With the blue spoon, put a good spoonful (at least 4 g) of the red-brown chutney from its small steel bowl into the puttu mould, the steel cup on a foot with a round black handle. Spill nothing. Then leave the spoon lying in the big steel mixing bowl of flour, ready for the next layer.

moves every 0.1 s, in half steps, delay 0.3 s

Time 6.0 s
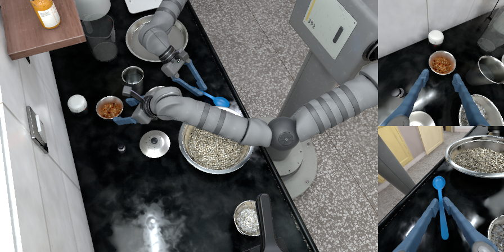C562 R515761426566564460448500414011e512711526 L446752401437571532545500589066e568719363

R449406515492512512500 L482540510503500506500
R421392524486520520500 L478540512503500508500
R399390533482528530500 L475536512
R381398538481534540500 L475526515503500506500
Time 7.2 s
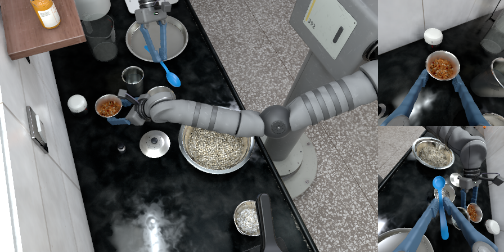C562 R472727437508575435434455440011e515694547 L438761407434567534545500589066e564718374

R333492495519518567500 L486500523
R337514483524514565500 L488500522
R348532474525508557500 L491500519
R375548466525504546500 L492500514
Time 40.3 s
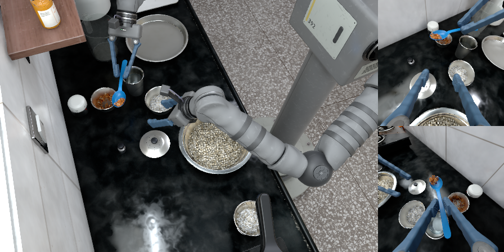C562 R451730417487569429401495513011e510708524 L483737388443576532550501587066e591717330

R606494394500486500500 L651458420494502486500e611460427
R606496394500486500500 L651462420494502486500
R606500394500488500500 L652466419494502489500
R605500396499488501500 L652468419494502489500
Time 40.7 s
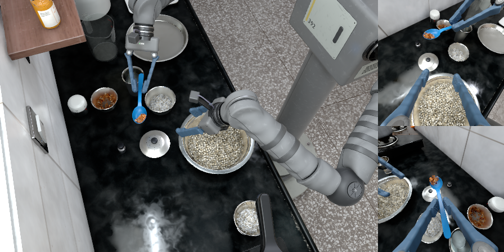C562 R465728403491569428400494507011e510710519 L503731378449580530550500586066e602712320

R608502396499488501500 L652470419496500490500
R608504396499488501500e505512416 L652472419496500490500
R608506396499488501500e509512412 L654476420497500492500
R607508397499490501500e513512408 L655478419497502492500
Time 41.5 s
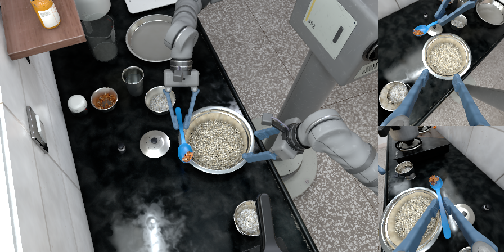C562 R498729370500569427400493494011e510713496 L549722353457586525550500586066e648698305

R605516399500492500500 L630492433e662338591
R607518400 L610494442
R602520404499494501500 L584496456
R597518410 L557498469
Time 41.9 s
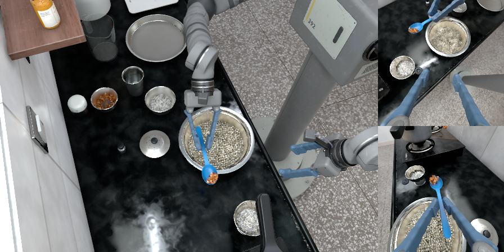C562 R514731354503569428401492489011e513714481 L573720341459588524551500586066e681675310

R582516423 L532498481
R565514438
R548512455 L506500497
R533508471
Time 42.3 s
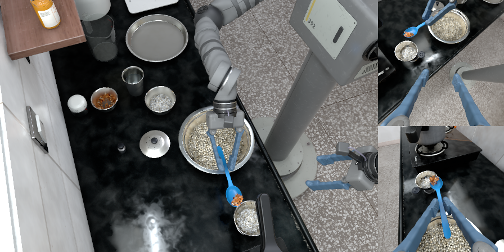C562 R530734339505569428401492486011e519714466 L588719333459588524551500586066e698659322

R519504483
R510502493
hold
hold
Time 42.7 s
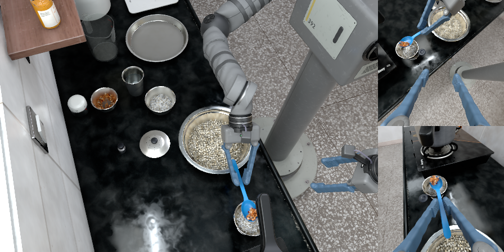C562 R539736331505569428401492485011e524714458 L590719332459588524551500586066e699658324

hold
hold
R496502499499494504500
R491502497497488511500
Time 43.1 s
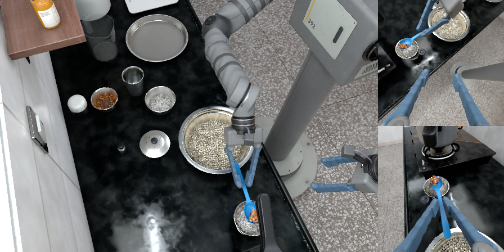C562 R540736330505569427401492485011e525714457 L590719332459588524551500586066e699658324

R483504495496476524500e496496504
R477504492494466536500
R473506488490456546500
R467506485487450551500
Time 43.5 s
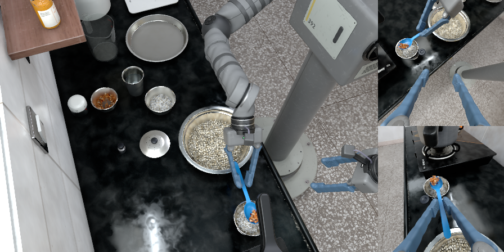C562 R540736330505568427402489482011e524714457 L590719332459588524551500586066e699658324

R466506481486448556500
R466504478484446557500
R465502475482448560500
R467496474482448560500
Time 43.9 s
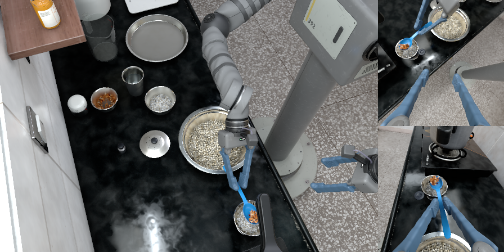C562 R536737328506567426412469465011e523713458 L590719332459588524551500586066e699658324

R473490474480450561500
R478484474482450563500
R484480474480452564500
R488476475480454564500
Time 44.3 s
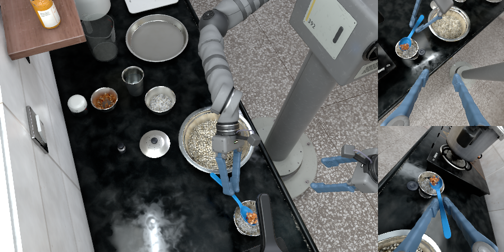C562 R531737325508562422439441447011e522710458 L590719332459588524551500586066e699658324

R494474478477454564500
R501474482477456564500
R510472484477456564500e497494503
R515472487476458566500
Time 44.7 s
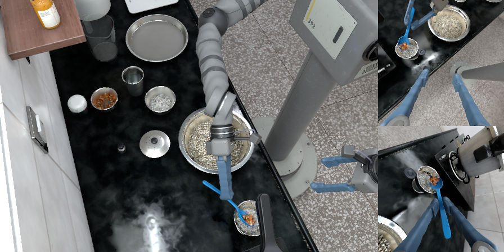C562 R528735321509557418477421443011e521707457 L590719332459588524551500586066e699658324

R521474492478460567500
R524476495476462568500
R527478501476462568500
R531480502475464567500
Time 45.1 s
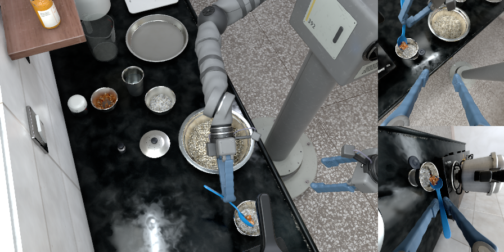C562 R529730318511549413524414455011e521705458 L590719332459588524551500586066e699658324

R534484508475464567500
R536486509473466569500
R537490513473468571500
R539494515473470571500
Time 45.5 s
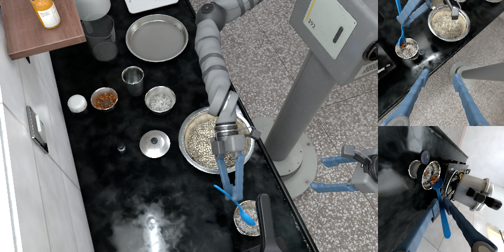C562 R533727317512541410561425474011e519704460 L590719332459588524551500586066e699658324

R536498518475474567500
R533500518475476561500
R529502516479480554500
R526504514483484544500
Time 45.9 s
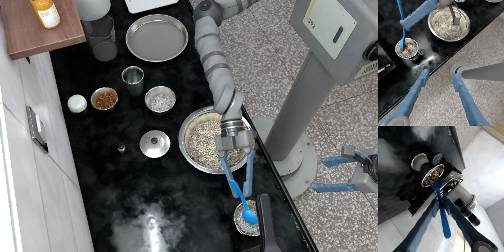C562 R539725319513533406587452495011e517704464 L590719332459588524551500586066e699658324

R517502511488490533500
R513502507491492521500
hold
R504502501497498506500
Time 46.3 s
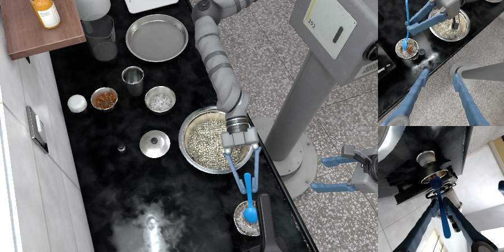C562 R543725322515526405597479509011e516706466 L590719332459588524551500586066e699658324

hold
R500500500
hold
hold
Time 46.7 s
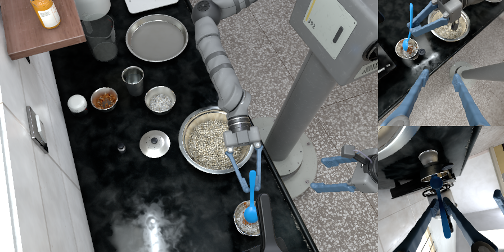C562 R544726322515524404598486512011e516707467 L590719332459588524551500586066e699658324

R496496499503502491500
R491494497507506481500
R483488498513512463500
R474486498519518446500
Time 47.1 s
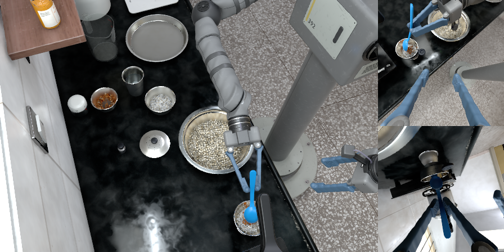C562 R544726323515524404598486512011e516707467 L590719332459588524551500586066e699658324

R468484502524524432500
R463488507526526423500
R459492514528530419500
R458496521528532419500e499510510
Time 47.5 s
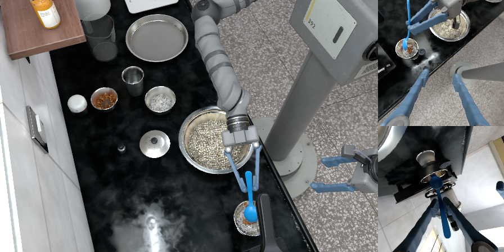C562 R542724322514528405594466504011e516705466 L590719332459588524551500586066e699658324

R461502529528534419500
R463506536528536422500
R464512543528538422500
R464514549526540423500
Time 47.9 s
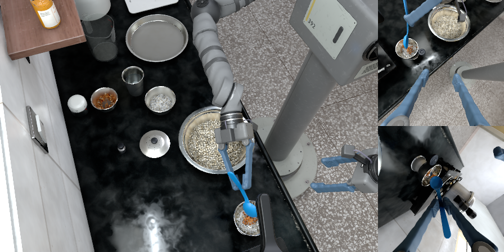C562 R536723324513535407575435486011e516705467 L590719332459588524551500586066e699658324

R467518555526542423500
R470520560526544423500
R472522567525544424500
R478526573525546424500
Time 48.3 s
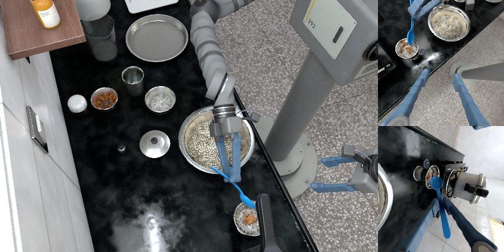C562 R530724331511544411531414461011e515708472 L590719332459588524551500586066e699658324

R481528578524548426500
R484528581525550427500
R486530587525552427500
R488530588525554430500e498532557
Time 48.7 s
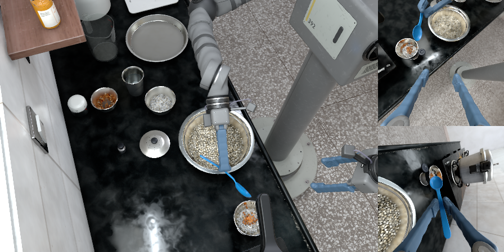C562 R526727340510551415491415448011e514711477 L590719332459588524551500586066e699658324

R492534592525554430500
R497534593524556432500
R499540596524558432500
R499546596524558434500
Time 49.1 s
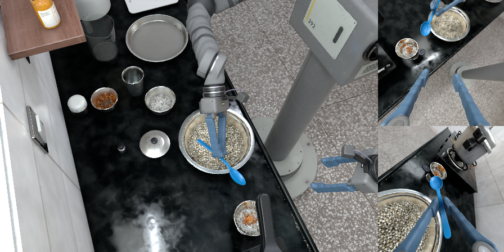C562 R524732353509558419446435447011e513716486 L590719332459588524551500586066e699658324

R499564591521552443500
R500580581519544454500
R500582558512530470500
R499570533
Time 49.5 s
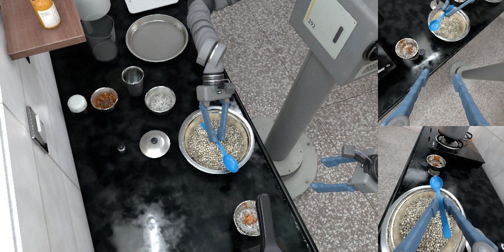C562 R523737367508565424413467463011e514721496 L590719332459588524551500586066e699658324

R500548514
R499530504
hold
hold
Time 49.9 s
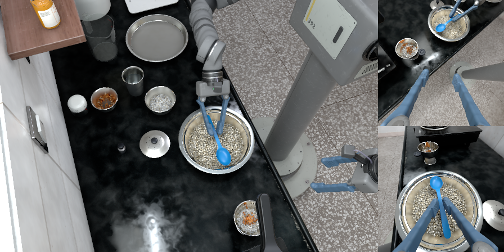C562 R523749378507569428403488479011e517728504 L590719332459588524551500586066e699658324

hold
hold
R500500500500500500525
hold
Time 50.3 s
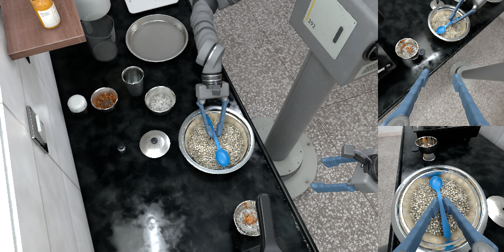C562 R523753378507569428403489480011e518730506 L590719332459588524551500586066e699658324

hold
hold
hold
R500492500
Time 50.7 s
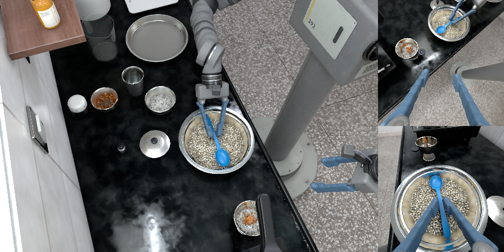C562 R523753378507569428403489480018e518730506 L590719332459588524551500586066e699658324

R500480500
R500456506
R499430513
R498408526e476456508
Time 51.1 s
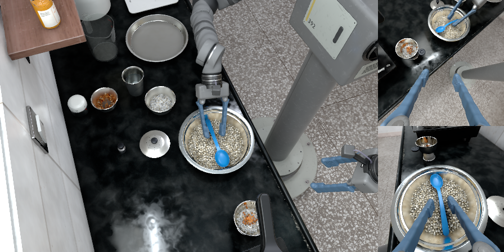C562 R523752378507569428403489480036e518730505 L590719332459588524551500586066e699658324

R497396538e473450516
R495398548
R496408554
R497428550
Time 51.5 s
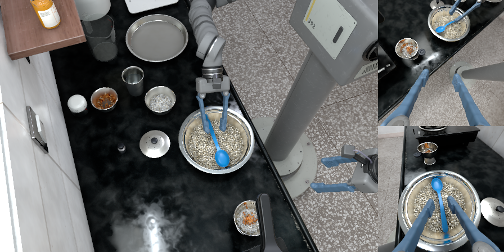C562 R523744380507569428403488480036e515725506 L590719332459588524551500586066e699658324

R498450540
R498468526
hold
hold
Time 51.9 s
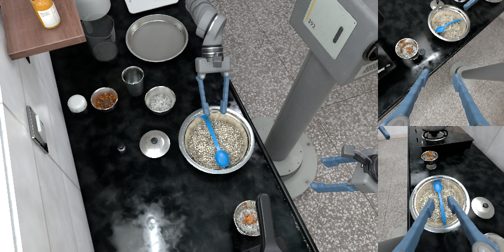C562 R522729387506569428403488480036e512718510 L590719332459588524551500586066e699658324

hold
hold
hold
hold
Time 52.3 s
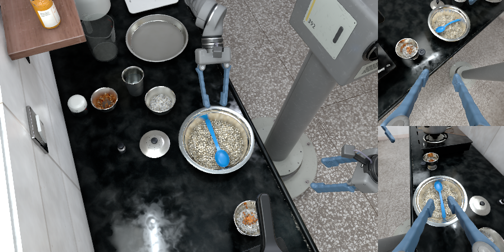C562 R522725390507569428403488480036e511716513 L590719332459588524551500586066e699658324

hold
hold
hold
hold
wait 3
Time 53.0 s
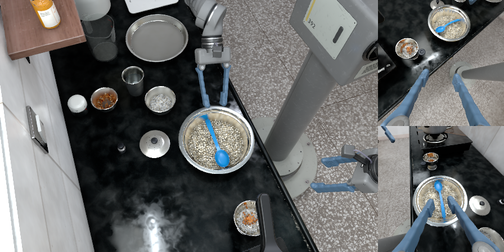C562 R522725391507569428403489480036e511716513 L590719332459588524551500586066e699658324

hold
hold
hold
hold
hold
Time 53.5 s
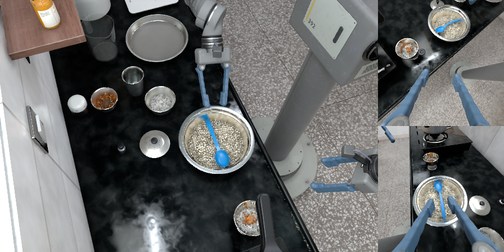C562 R522725391507569428403489480036e511716513 L590719332459588524551500586066e699658324

hold
hold
hold
hold
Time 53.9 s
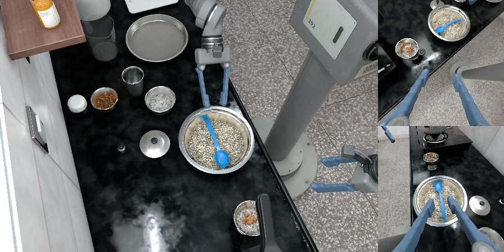C562 R522725391507569428403489480036e511716513 L590719332459588524551500586066e699658324

done
